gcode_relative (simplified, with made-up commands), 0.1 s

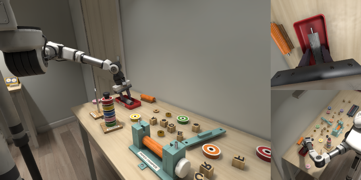R 696 117 31, 21 -7 -97, -98 -1 -21, 38. Base. Camera 252 -650 389, 53 79 -32, 81 -58 -8

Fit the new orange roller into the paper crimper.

G91 G1 X0.7 Y-0.6 Z9.9 A0.0 B0.0 C0.0 S45.7
